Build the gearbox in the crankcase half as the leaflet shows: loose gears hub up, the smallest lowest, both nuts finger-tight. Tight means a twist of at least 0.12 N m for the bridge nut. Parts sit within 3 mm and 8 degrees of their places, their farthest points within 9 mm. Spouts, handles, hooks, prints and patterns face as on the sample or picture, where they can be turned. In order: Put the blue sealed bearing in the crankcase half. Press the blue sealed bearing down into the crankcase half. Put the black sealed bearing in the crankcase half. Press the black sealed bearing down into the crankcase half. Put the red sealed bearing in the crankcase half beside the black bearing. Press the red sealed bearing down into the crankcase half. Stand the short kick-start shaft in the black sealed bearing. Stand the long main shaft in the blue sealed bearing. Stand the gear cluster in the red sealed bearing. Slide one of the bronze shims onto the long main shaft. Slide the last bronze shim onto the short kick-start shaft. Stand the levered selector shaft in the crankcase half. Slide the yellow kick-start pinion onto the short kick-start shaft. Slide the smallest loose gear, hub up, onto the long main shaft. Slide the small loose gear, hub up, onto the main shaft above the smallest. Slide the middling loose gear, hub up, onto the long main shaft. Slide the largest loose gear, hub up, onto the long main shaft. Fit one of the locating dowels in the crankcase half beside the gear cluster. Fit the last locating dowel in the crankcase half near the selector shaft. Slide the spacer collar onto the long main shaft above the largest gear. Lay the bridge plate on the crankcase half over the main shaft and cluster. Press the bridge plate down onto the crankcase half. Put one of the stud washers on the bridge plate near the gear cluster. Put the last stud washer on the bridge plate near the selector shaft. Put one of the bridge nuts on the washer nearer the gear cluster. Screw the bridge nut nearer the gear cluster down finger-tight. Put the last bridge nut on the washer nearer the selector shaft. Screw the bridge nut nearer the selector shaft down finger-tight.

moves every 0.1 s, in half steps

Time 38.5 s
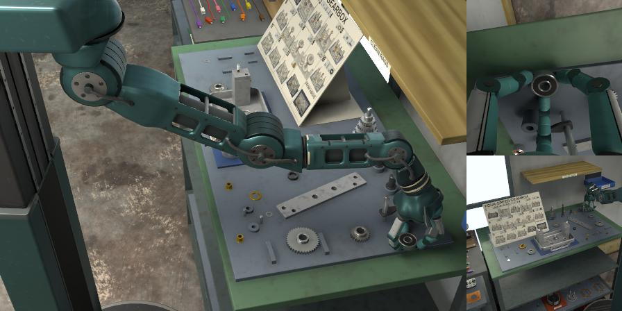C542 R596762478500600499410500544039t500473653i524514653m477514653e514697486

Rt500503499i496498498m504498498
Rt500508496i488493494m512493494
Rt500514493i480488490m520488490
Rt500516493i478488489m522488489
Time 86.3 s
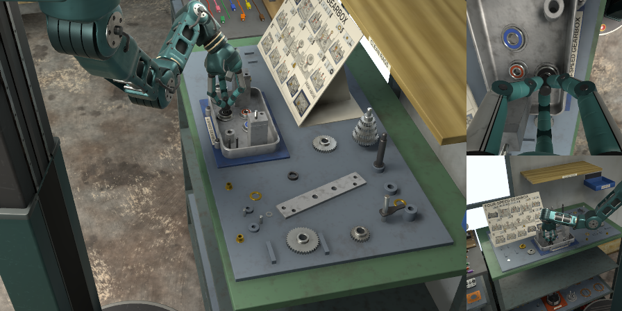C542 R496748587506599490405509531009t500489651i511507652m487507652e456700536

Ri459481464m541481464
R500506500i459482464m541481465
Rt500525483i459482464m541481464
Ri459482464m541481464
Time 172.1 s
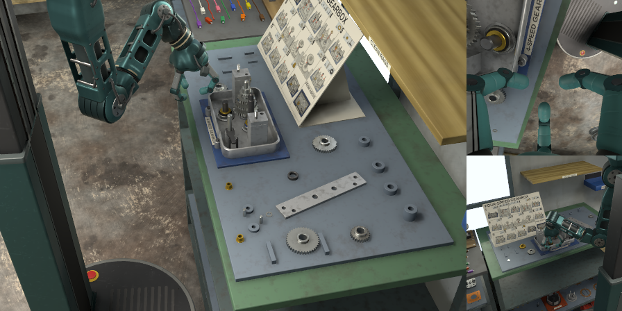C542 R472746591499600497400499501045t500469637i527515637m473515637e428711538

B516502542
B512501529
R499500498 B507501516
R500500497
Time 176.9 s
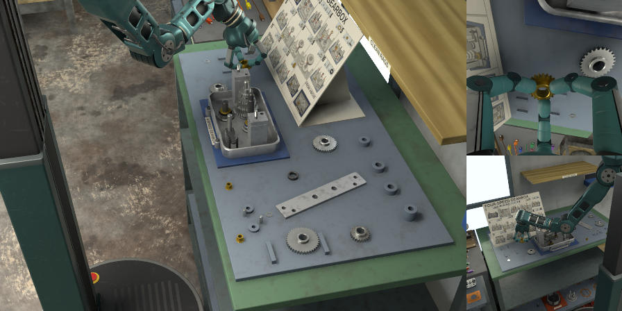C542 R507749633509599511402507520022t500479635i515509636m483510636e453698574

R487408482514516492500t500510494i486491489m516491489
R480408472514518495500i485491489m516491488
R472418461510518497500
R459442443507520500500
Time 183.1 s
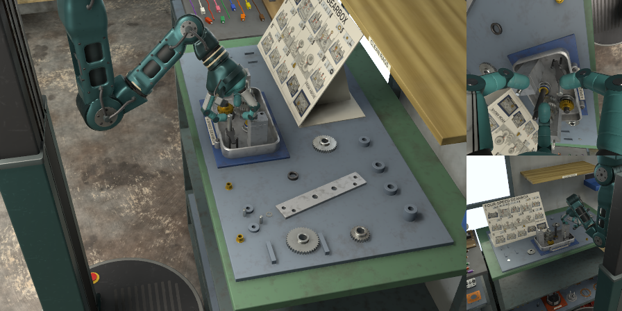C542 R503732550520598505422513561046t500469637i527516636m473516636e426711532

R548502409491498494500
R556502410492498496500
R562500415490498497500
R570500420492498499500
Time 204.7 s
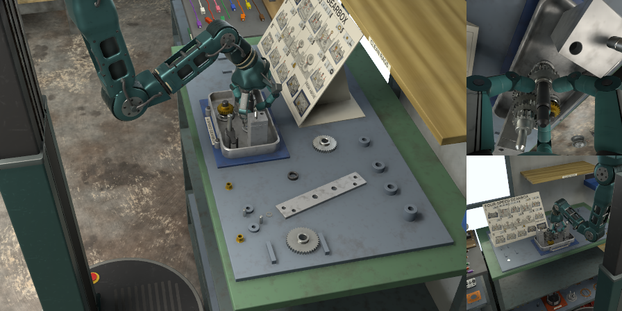C542 R512748574500600500402500480028t500477636i519511637m481511636e440710540

hold
hold
R500482500t500495500i505503500m495503500
R500464500t500492500i507504500m493504500
R500452500
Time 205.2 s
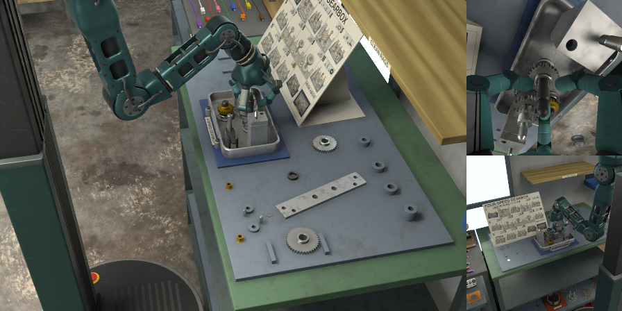C542 R512745574500600500402500480034t500475637i522513637m478513636e441710540

R500448500
R507444500500506500500
R516448495500510500500
R538468487498518501500
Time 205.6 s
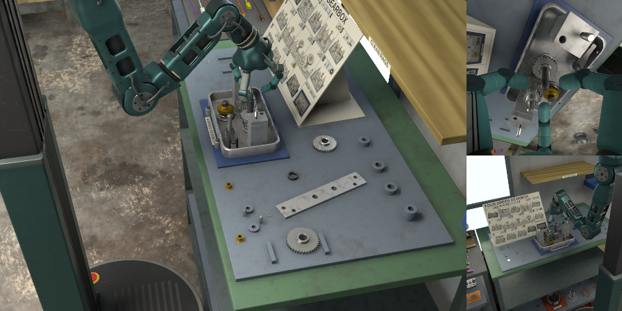C542 R513732574500600501401500483045t500469637i527515637m473515636e446709543

R557492483498528501500
R566504482500536500500
R570506481500542500500
R578504478500550500500
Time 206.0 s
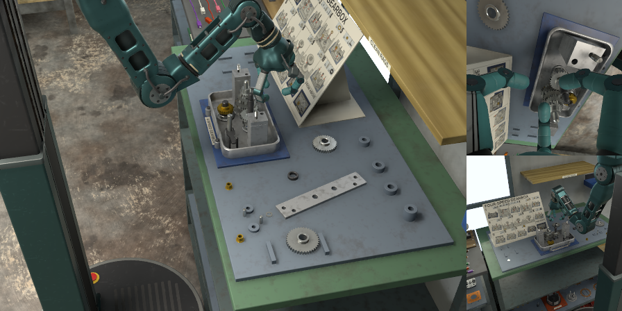C542 R525731570499600500400499505045t500469637i527515637m473515636e457705547

R583504475499558498500
R587504474499562498500
R588506476499562498500
R592510473499560498500
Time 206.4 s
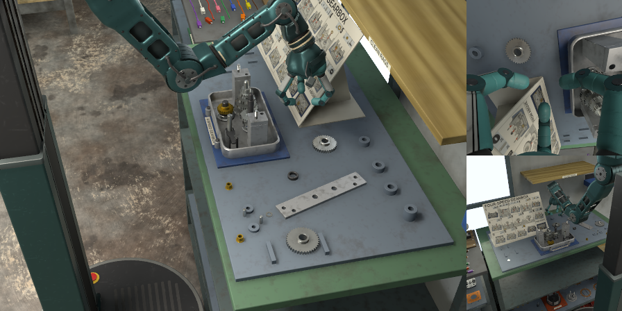C542 R543732565499600500412499548045t500469637i527515637m473515636e473697551

R590518474499558498500
R562548483499546498500
R526578491499530498500
R503586498499514498500
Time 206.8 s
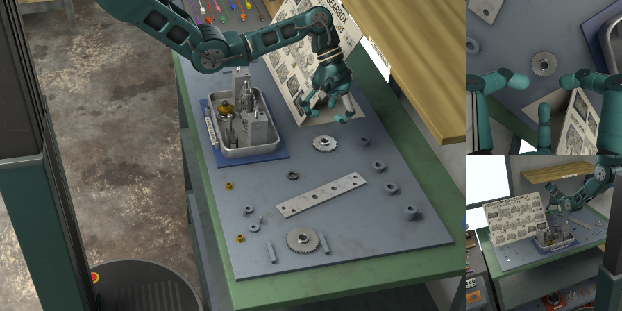C542 R560743560499600500438500579045t500469637i527515637m473515636e486687553

R498576501
R500558503
R498542501502500499500
R500522500
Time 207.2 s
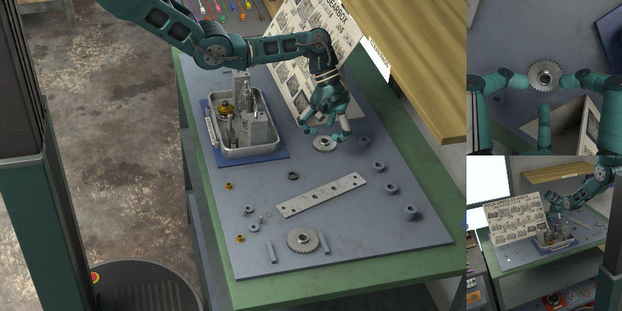C542 R560755560500600500440500580045t500469637i527515637m473515636e488685554

R499508498
hold
hold
R500512503t500501500i497499500m502499500
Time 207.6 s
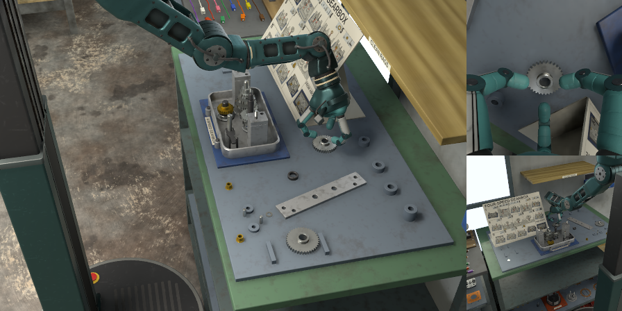C542 R559757560500600500440500580045t500469637i527515637m473515636e488685554

R500526503t500503500i496497500m504498500
R501528502t500503500
R502522499t500506500i496497500m504498500
R500514500i496497500m504498500
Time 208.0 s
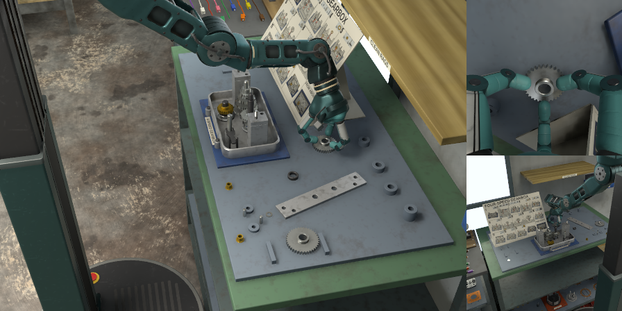C542 R559762560500600500440500580038t500472637i523513637m477514636e490683555

R499508498t500504500i496497500m504498500
R500502500t500503500i495497500m504498500
Rt500503500i495497500m504498500
Rt500504500i495497500m504498500
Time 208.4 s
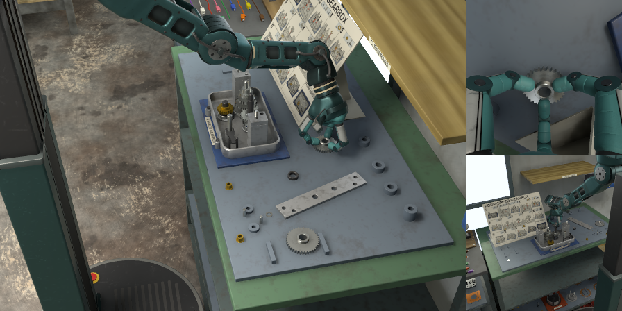C542 R559764560500600500440500580027t500477637i518510637m481511637e490682555

Rt500504500i500500499m500500499
Rt500504500m499500500
Rt500501498i495497497m505497497
Rt500505495i488493493m512493493
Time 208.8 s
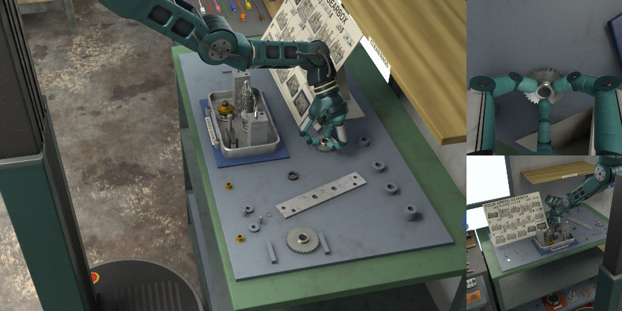C542 R559764560500600500440500580024t500481637i517510636m481511637e490682555

Rt500509493i482490488m518490488
Rt500511493i483490488m517490488
hold
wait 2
R500496500
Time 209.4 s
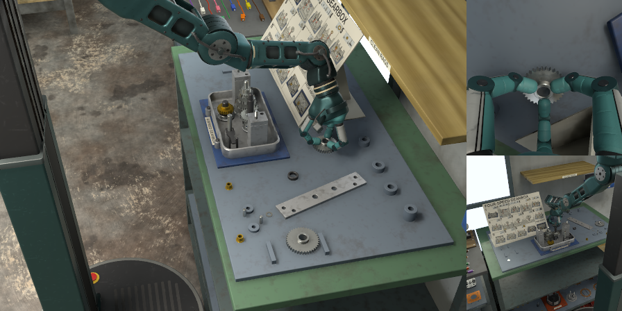C542 R559764560500600500440500580022t500481636i516509636m483510636e490682555

R500484500e501482502
R501468502e502462503
R501460502e501458502
R499468498e498472501
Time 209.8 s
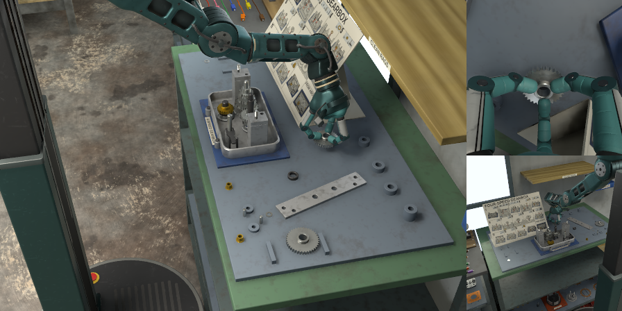C542 R559758561500600500440500580022t500481636i516509637m483510636e490677555

R499484498e500486500
R500496500e500498500
hold
hold
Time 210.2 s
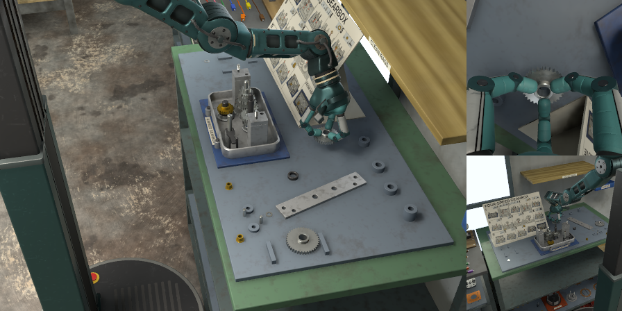C542 R559756560500600500440500580022t500481636i516509637m483510636e490675555

hold
R500476500
R500452500
R497434500500496500500
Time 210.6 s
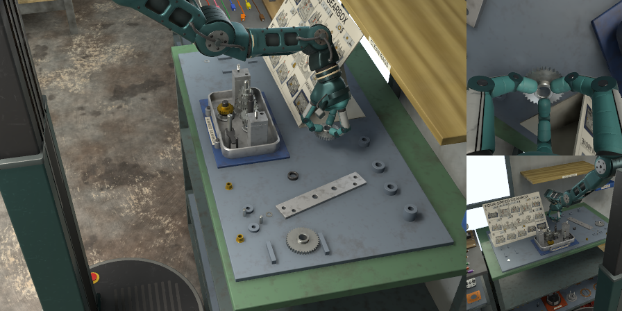C542 R560751560500600500440500580022t500481636i516509637m483510636e488677554

R496422501500490500500
R487410502500474500500i482491486m518491486
R474410509500460500500
R453434514500452500500
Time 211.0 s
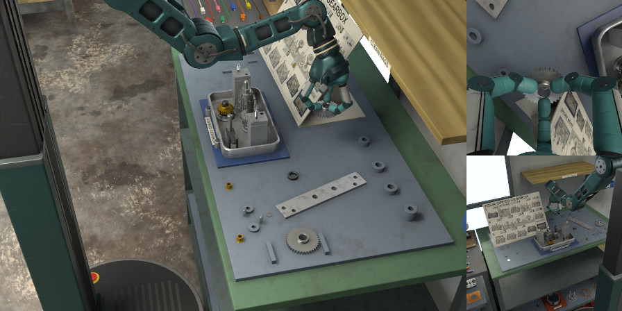C542 R557733561500600500426500568022t500481636i516509637m483510636e481684552

R434464518498450501500
R426486521498450501500
R425494522500450500500
R426498521500450500500
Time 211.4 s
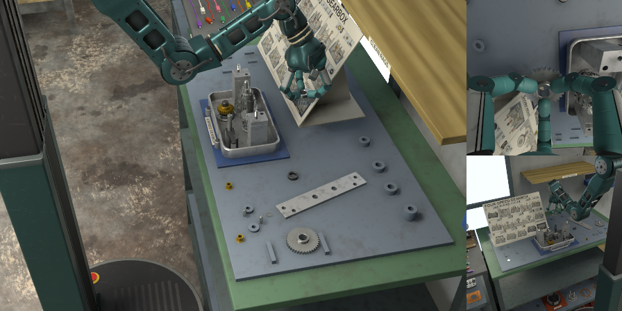C542 R541729566500600499406500535022t500481636i516509637m483510636e467694549

R425498522500450500500
R423498523501450502500
R419498524501452502500
R422498522501460502500
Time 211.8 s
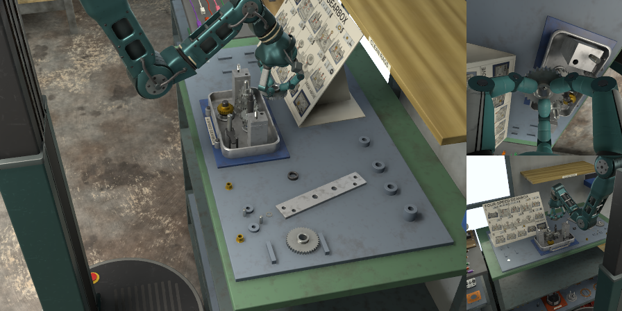C542 R524728571501600499400501498022t500481636i516509637m483510636e452700545

R431500520501470502500
R450506516500480500500
R468510511500488500500
R485506503501494502500
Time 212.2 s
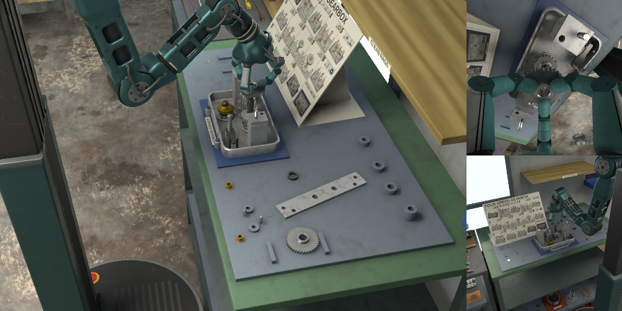C542 R512730574501600499402501481022t500481636i516509637m483510636e443702542

Ri482491486m518491486
Ri482491486m518491486
R500498500i482491486m518491486
Ri482491486m518491486
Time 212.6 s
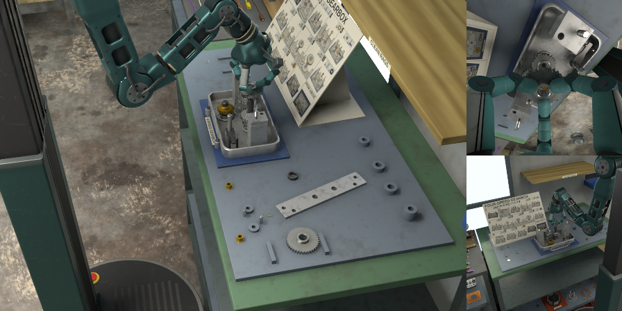C542 R512730574500600500402500480022t500481636i516509637m483510636e443702542

R498502501i482491486m518491486
R500506500i482491486m518491486
R500510500i482491486m518491486
R500512500i482491486m518491486
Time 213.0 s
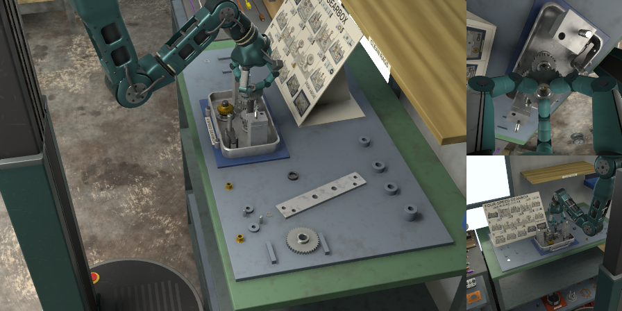C542 R512732574500600500402500480022t500481636i516509637m483510636e442702541

R500518500i482491486m518491486
R499524498i482491486m518491486
R499522498i482491486m518491486
R500518500i482491486m518491486
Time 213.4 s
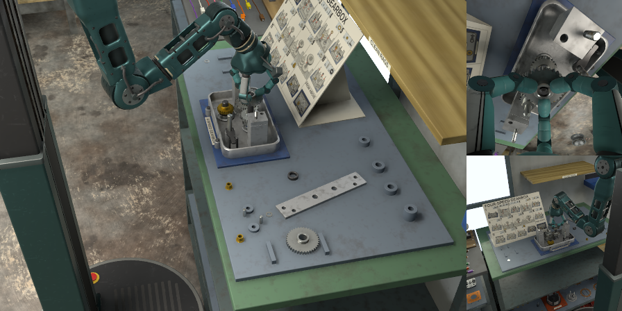C542 R512737574500600500402500480022t500481636i516509637m483510636e441702540

R500522500i482491486m518491486
R500530500i482491486m518491486
R500534500t500510494i482492486m518491486
R498534501i482492486m518491486
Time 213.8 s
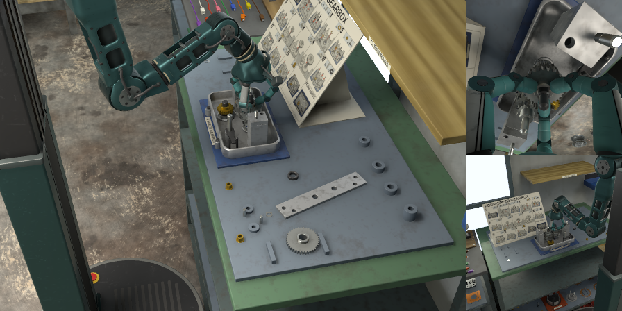C542 R512744574500600500402500480022t500481636i516509637m483510636e439703539

R498522501i482492486m518491486
R500508500i482492486m518491486
Ri482492486m518491486
Ri482492486m518491486
Ri482492486m518491486
Ri482492486m518491486
R500500500t500508495i486494490m514493490
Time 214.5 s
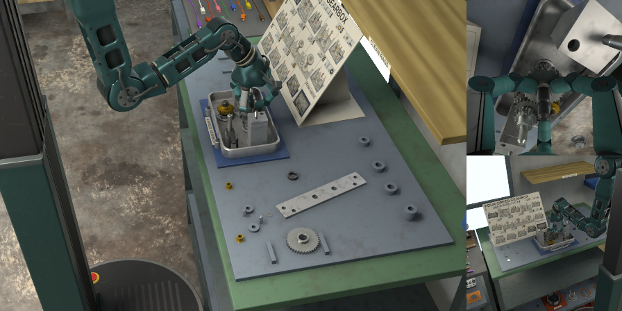C542 R512746574500600500402500480022t500481636i516509637m483510636e438703539

Rt500503498i495498497m505497497
R500502500t500499500i501500500m499500500
Rt500498500
Rt500497500i502501500m498501500
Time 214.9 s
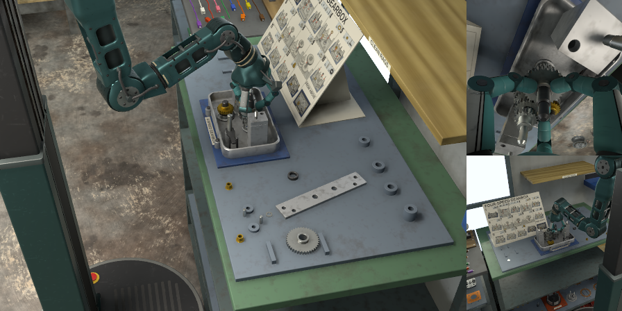C542 R512746574500600500402500480023t500480636i516509637m482510637e438703539

Rt500497500i502501500m498501500
R500502500t500499500i502501500m498501500
hold
Ri502501500
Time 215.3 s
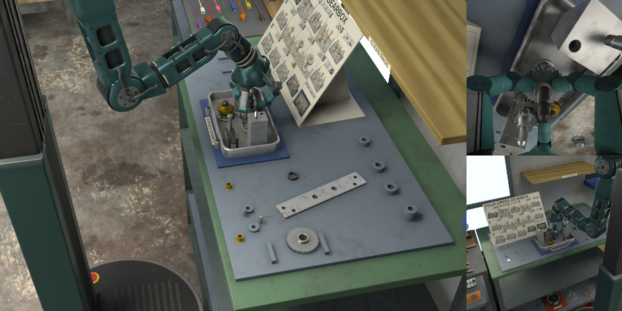C542 R512746574500600500402500480028t500478636i518510637m480511637e438703539

R497498500t500498500i503502500m498501500
R497482500t500492501i508504500m494504500
R500464500t500492501i508504500m493504500
R501452502t500494500m495503500
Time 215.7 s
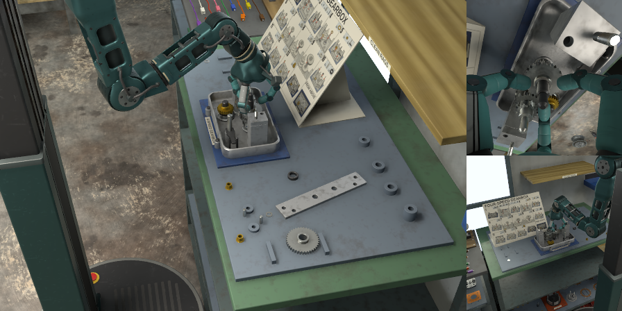C542 R511741574500600500402500480042t500471637i525515637m475515637e439703539

R502450499
R504452492500502500500
R510458483500504500500
R518470470500510500500
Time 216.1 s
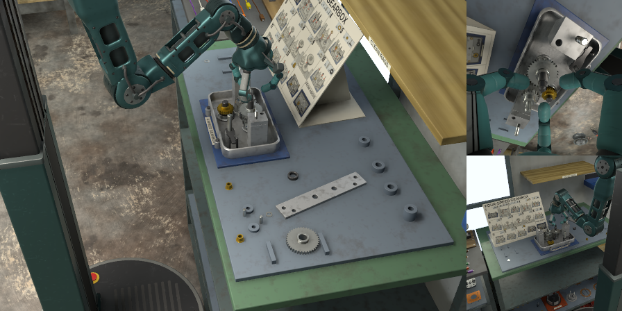C542 R513731572501600500402501482045t500469636i527516637m473515637e442702541

R526480457498516501500
R532488442498520501500
R538492433500522500500
R544496424500526500500
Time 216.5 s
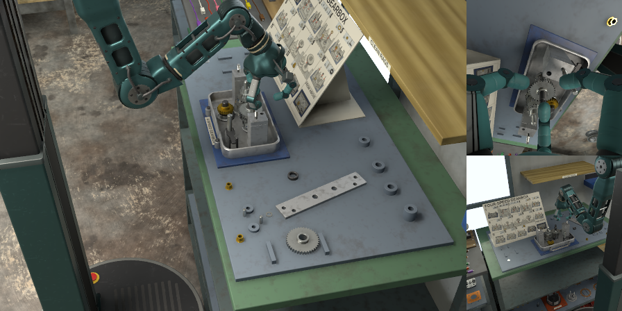C542 R520729558500600500400500498045t500469636i527516637m473515637e446702540

R548498416500528500500
R547498412499528498500
R543500410499528498500
R538500406500528500500
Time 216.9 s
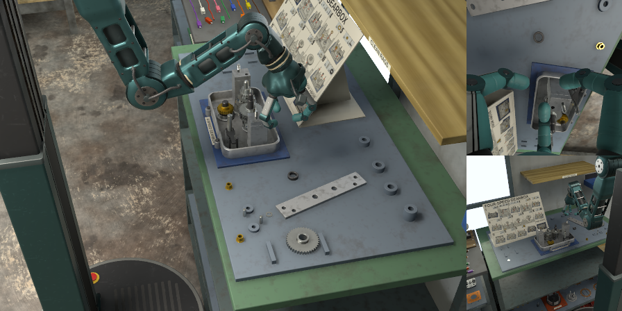C542 R530729539500600501402500520045t500469636i527516637m473515637e453700537

R534500404498528501500
R529500403497526500500
R525498401499526498500
R517498401499526498500
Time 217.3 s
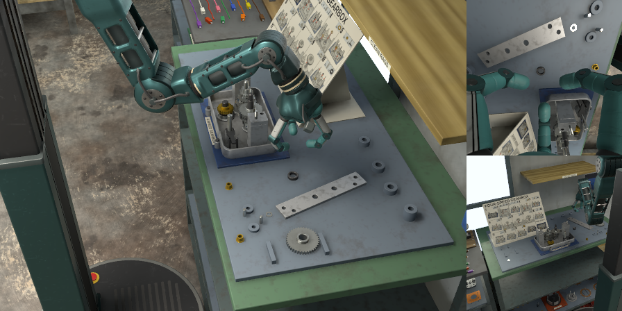C542 R536729520500600501407500537045t500469636i527516637m473515637e460698532

R512500400499526498500
R507504401497524500500
R503510399498524501500
R503524404500522500500
